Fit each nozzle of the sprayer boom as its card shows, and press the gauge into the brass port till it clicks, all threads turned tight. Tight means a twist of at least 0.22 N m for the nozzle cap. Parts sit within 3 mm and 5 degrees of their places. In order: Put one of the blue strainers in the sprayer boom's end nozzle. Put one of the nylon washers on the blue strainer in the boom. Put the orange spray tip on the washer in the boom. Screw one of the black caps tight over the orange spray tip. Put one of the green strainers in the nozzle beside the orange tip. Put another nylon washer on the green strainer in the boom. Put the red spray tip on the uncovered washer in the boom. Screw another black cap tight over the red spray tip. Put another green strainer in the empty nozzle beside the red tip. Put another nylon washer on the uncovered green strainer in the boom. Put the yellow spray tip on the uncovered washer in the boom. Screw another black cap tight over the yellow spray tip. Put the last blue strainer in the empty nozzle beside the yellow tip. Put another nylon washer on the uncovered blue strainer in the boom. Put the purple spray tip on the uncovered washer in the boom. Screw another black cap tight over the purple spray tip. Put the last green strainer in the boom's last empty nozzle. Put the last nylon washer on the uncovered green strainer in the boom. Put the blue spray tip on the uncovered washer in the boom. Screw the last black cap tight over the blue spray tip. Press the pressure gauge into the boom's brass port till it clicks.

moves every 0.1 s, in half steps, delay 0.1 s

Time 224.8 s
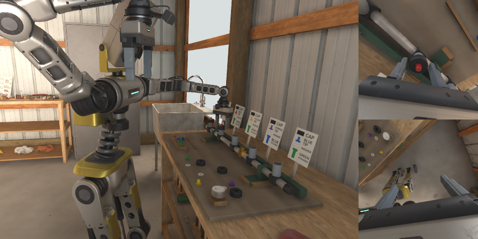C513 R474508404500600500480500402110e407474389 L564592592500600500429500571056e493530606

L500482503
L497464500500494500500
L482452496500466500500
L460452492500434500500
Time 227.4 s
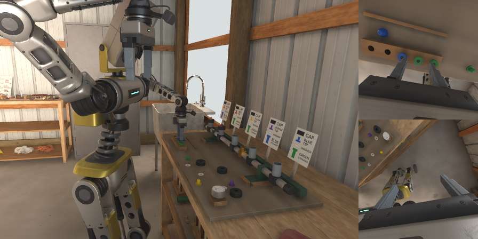C513 R474508404500600500480500402110e407474389 L502605581500600500524500403056e446526619

hold
hold
hold
L500508500
L500520500
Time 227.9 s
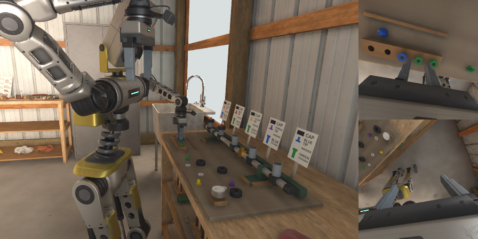C513 R474508404500600500480500402110e407474389 L502606581500600500524500403035e446526619

L500524500
L500518500
L500508500
hold
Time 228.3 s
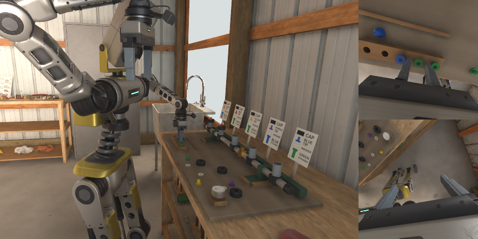C513 R474508404500600500480500402110e407474389 L502610581500600500524500403035e448526620

hold
L500500500500500500486
hold
hold
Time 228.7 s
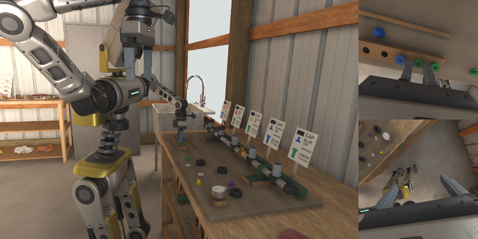C513 R474508404500600500480500402110e407474389 L502610581500600500524500403024e448526620

hold
L500490500
L500474500500500500496
L502450499
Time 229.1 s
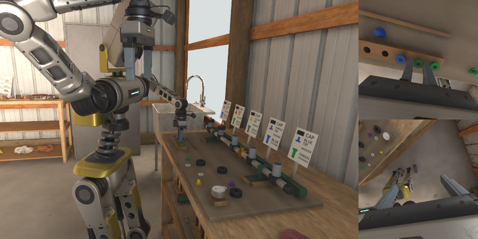C513 R474508404500600500480500402110e407474389 L502607581500600500524500403024e447526619

L502428499e476506497
L514418492
L537418483
L560428474
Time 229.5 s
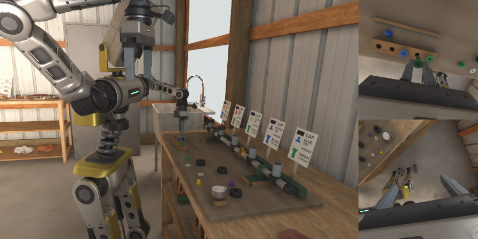C513 R474508404500600500480500402110e407474389 L506591580500600500524500403024e446527619

L574440467
L583452461
L587462460
L590468461
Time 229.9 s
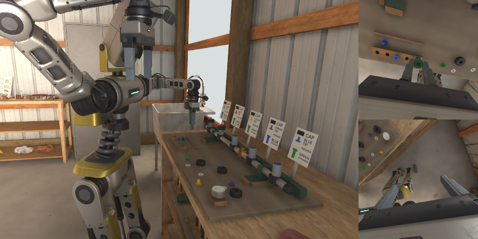C513 R474508404500600500480500402110e407474389 L523580572500600500524500403024e468527618

L591472460
L591478460
Re498500501 L591480460e589490456
L593484458e583488451
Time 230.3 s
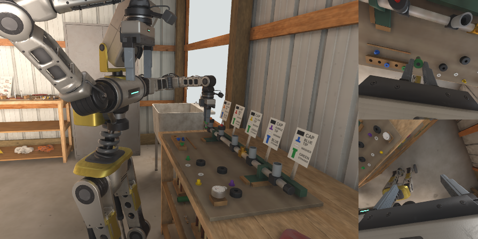C513 R474508404500600500480500402110e407474389 L543575563499600500524500403024e488527609

L593486458e580488443
L593490458
L593492458
L585498461
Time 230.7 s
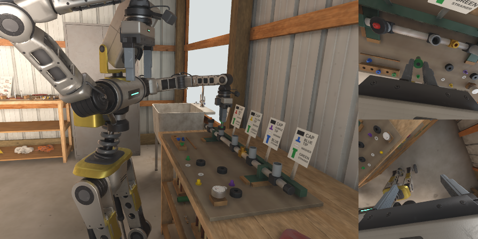C513 R474508404500600500480500402110e407474390 L563572554499600500524500403024e505524596

L573506468
L553512477
L527520490
L510522497
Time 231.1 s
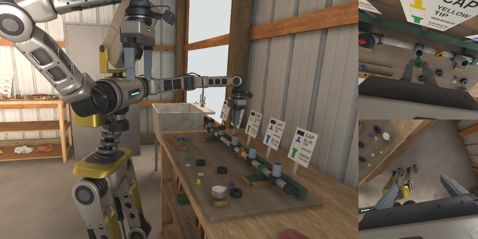C513 R474508404500600500480500402110e407474390 L574574548500600500524500403024e513525586

L503516500
hold
hold
hold
hold
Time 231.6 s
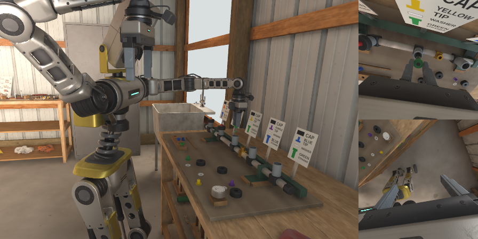C513 R474508404500600500480500402110e407474390 L575576548500600500524500403024e513526586

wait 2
L498518501
L498534501
L500546500
L500546500
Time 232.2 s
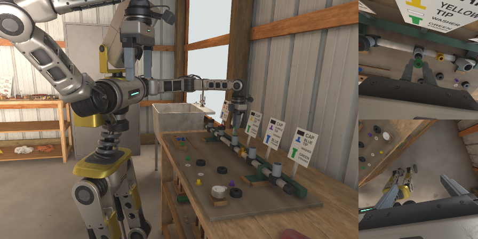C513 R474508404500600500480500402110e407474390 L575581549500600500524500403024e513529586

L500542500
L500532500
L500520500e498498501
L500510500e498494501
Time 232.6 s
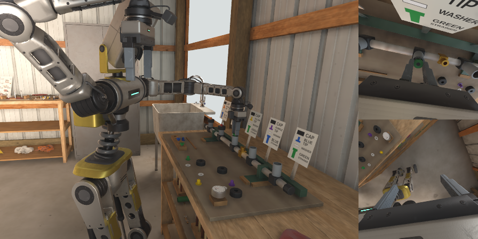C513 R474508404500600500480500402110e407474390 L575589549500600500524500403024e513531586

L500504500
hold
hold
L500502500500500500512
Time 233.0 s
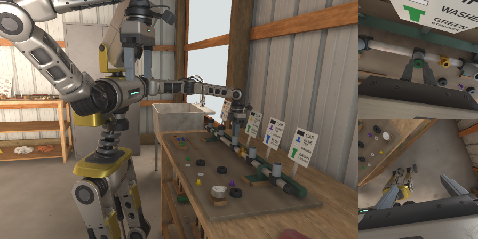C513 R474508404500600500480500402110e407474389 L574590549500600500524500403024e513530586

hold
hold
hold
L499496498
L491484494
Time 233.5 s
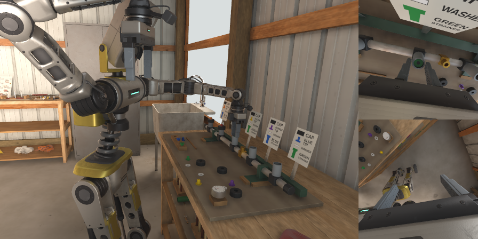C513 R474508404500600500480500402110e407474389 L574590549500600500524500403036e513531586

L479474488
L451480473
L422492460
L406504451
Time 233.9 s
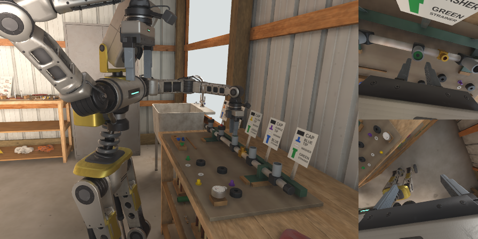C513 R474508404500600500480500402110e407474389 L567586544500600500524500403036e510529590

L404512448
L403518446
L404522448
L404526448
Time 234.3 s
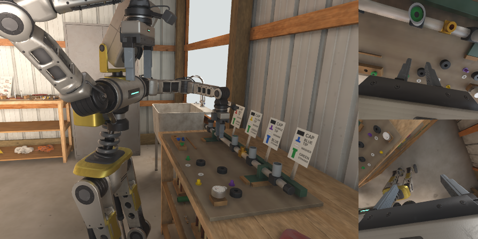C513 R474508404500600500480500402110e407474389 L546588533501600500524500403036e507531594

L405532450e504508495
L408538450
L411544451
L417556456
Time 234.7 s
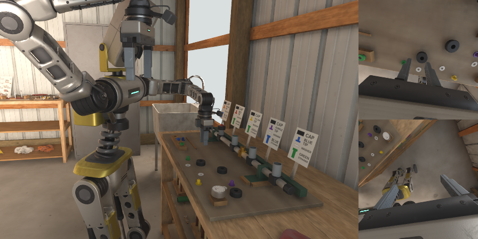C513 R474508404500600500480500402110e407474389 L526596523500600500524500403036e509534591

L428566461
L449568473
L471560484
L488544494
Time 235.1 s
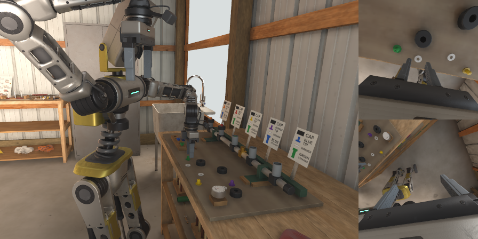C513 R474508404500600500480500402110e407474389 L513609515500600500524500403036e511543586

L496526498
L500510500
hold
hold
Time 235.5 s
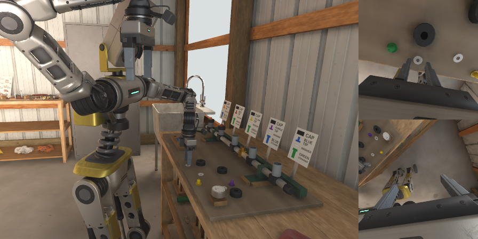C513 R474508404500600500480500402110e407474389 L512614515500600500524500403036e511545585

L501500502
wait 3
L501514502e503496498
L502526503e500504500
L502520503
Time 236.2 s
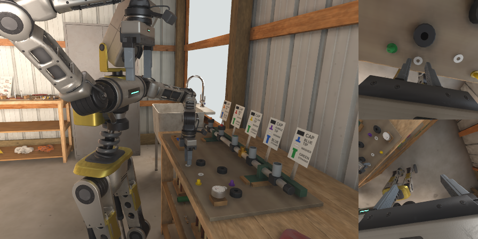C513 R474508404500600500480500402110e407474389 L512616515500600500524500403036e511545585

L500510500
L500504500
hold
hold
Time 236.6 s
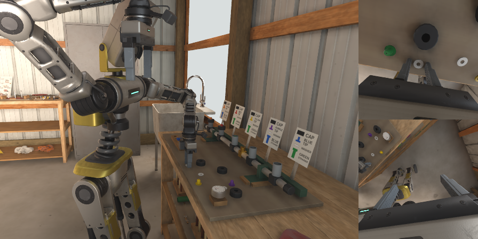C513 R474508404500600500480500402110e407474389 L512618515500600500524500403036e511545585

L500502500500502500485
hold
L500502500500500500500
hold
L500492500500500500497
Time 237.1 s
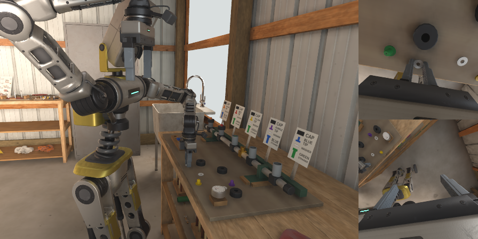C513 R474508404500600500480500402110e407474389 L512618515500600500523500403023e511545585

L500474500
L504450502
L512430506
L530422515
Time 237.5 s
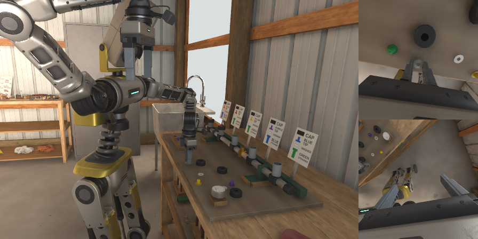C513 R474508404500600500480500402110e407474389 L513611516500600500523500403023e511541587

L551424527
L568434537
L579446542
L583458544e488470518
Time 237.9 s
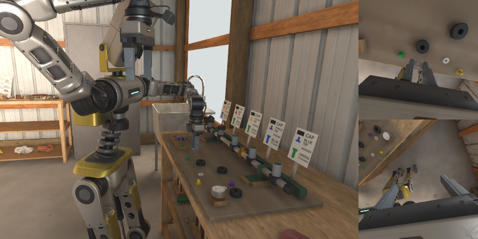C513 R474508404500600500480500402110e407474389 L525595522500600500523500403023e508534593

L587466546
L590470547
L590476547
L591480548
